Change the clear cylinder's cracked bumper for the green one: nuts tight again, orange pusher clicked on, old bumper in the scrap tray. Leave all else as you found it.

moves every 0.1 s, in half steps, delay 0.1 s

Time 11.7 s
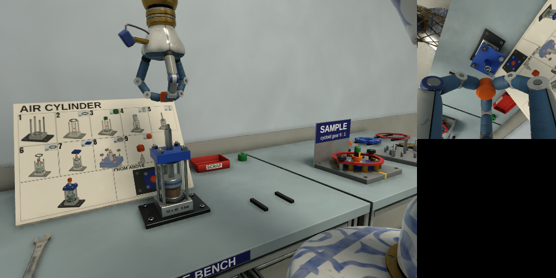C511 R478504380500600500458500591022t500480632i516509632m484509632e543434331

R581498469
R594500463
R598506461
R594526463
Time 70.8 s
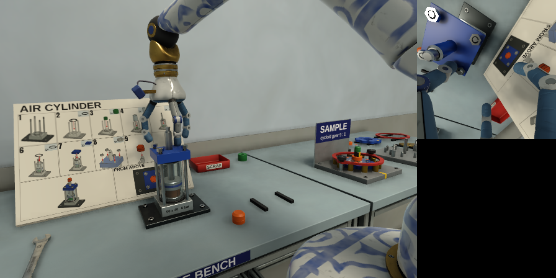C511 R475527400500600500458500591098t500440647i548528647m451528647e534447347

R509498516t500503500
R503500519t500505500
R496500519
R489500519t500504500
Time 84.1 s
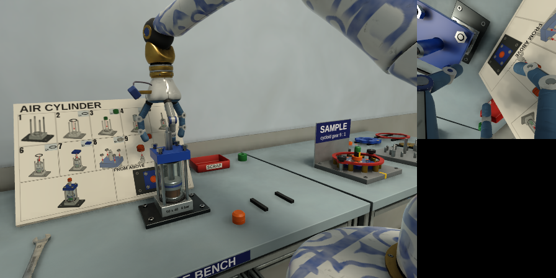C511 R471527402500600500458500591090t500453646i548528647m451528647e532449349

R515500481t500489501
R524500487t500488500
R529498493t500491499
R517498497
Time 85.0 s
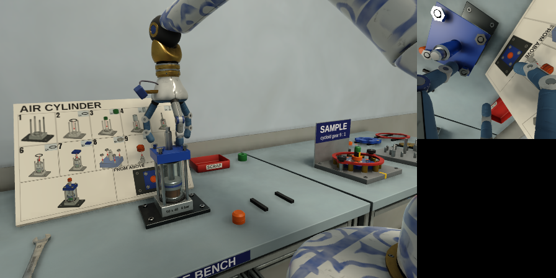C511 R476527399500600500458500591097t500443646i548528647m451528647e536445347

R502480497
R503476495t500501500
R502478497
R501486498
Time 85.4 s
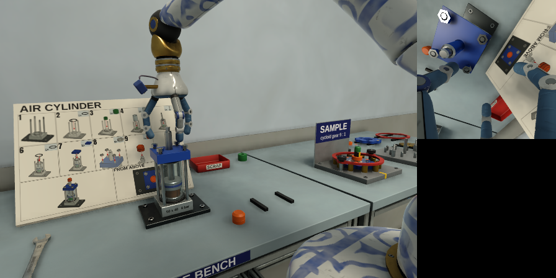C511 R476524398500600500458500591096t500443646i548528647m451528647e537444346

hold
hold
hold
R500486500t500505500i496497499m504498499
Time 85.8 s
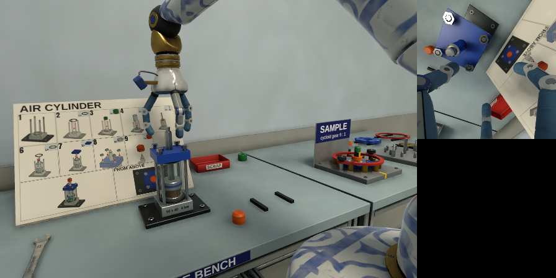C511 R476522398500600500458500591096t500444646i548528647m451528647e537444345

R500470500t500511500i491495499m509495499
R501450498500502500500t500511500i490494499m510494499
R501434498500506500500t500511496i489494495m511494495
R500418500500508500500t500510492i490494491m510494491
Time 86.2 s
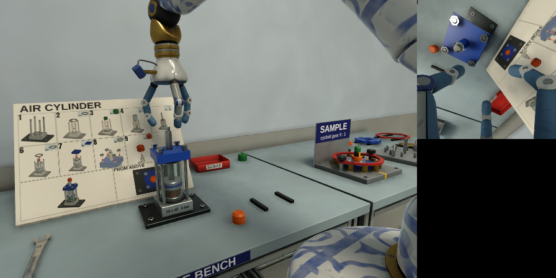C511 R476515398500600500459500591076t500455646i540523646m460523646e537443344

R501412498500508500500t500511488i489493487m511494487
R505422489500508500500t500512490i490494491m510494491
R508444479498506499500t500509494i491495495m510494495
R515474464498506499500i491495499m509494499
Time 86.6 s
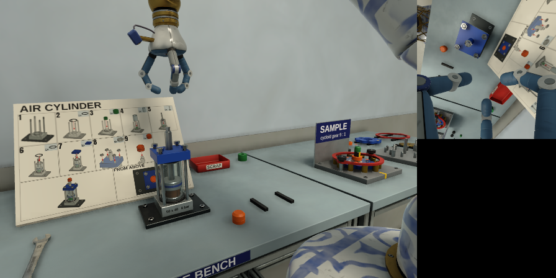C511 R477498396500600501464499593045t500469634i526515633m473515633e537441342

R518504457500508500500i490495499m510494499
R516538467500508500500t500503500i495497500m505497500
R506566485498508499500t500505500i496497500m504498500
R501588498498508499500t500507500m502499500
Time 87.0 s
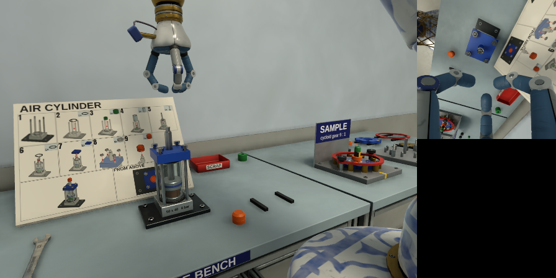C511 R480501389500600501469499595028t500474633i517510633m483510633e541437336

R500594500500508500500
R501588498502508501500t500505500
R500576500500506500500t500500499i498499499m502499499
R500554500500504500500t500502498i495497497m505497497
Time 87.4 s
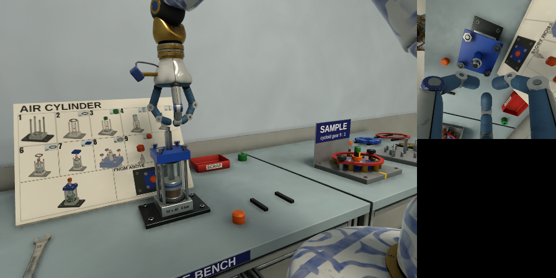C511 R480520389500600500475500597021t500481633i516509633m484509633e540438337

R500534500t500500499i499500499m501500499
R500524500500502503500t500502501i501501501m499501501
R502522501
R502520501
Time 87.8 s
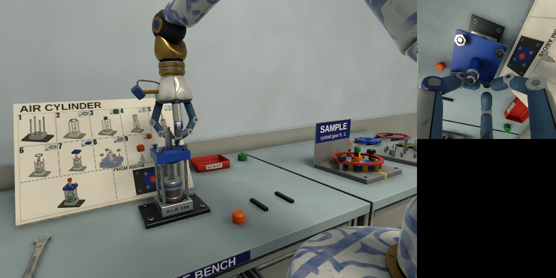C511 R480528389500600500477500597018t500481632i514508632m486508632e539439339

R500516500
hold
R500502500
hold
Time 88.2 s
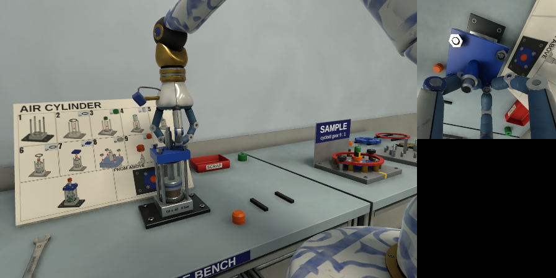C511 R480531389499600500477500597019t500482633i515509633m485509633e539440340

hold
R500500500t500505500i495497500m504497500
hold
Rt500505500m504497500
Rt500505500i499500500m505498500
Rt500501499i498499498m502499499
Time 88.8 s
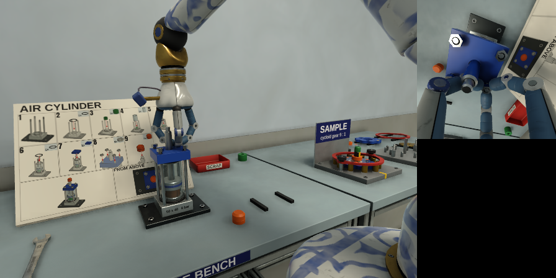C511 R480531389499600500477500597011t500487633i512507633m488506633e539440340

Rt500501498i496498497m503499497
R500494500m502498497
R500484500
R500474500
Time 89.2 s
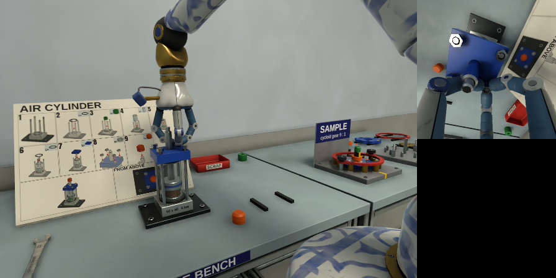C511 R480531389499600500477500597010t500487633i511506633m489506632e539440340

R501464498500498500500
R505454493498494499500
R513444482500490497500
R529450462501488498500
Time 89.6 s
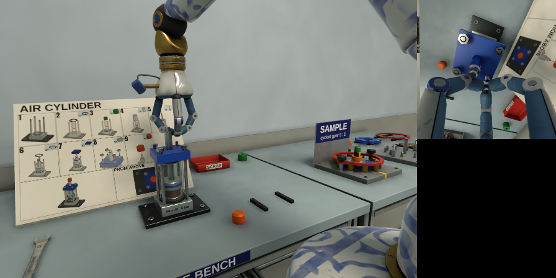C511 R480523389499600500475500597010t500487633i511506633m489506632e540438338

R548470438500488500500
R559488422500488500500
R565498414498486499500
R561506416498486499500
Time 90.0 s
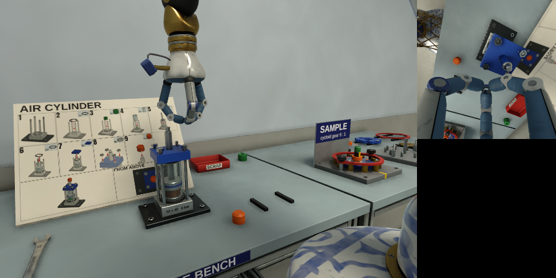C511 R489516377500600501467499594009t500487633i511506633m489506632e549430326

R557514425498486499500
R543538445498488499500
R525568468498488499500
R509592487497486498500
